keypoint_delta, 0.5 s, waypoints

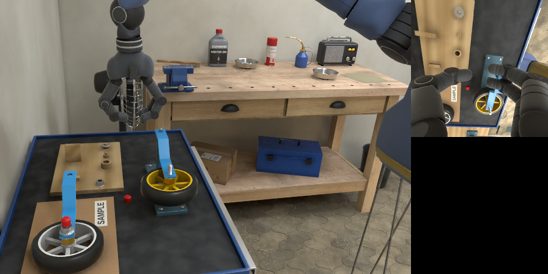R -161 383 968, 3 100 5, 95 -4 31, 27, tips 0 -26 159, 15 24 160, -15 24 160. Camera 531, 2 40 92, 100 -5 0

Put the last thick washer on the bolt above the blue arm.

R417519592495500495503500498t500500500i500500499m500500500
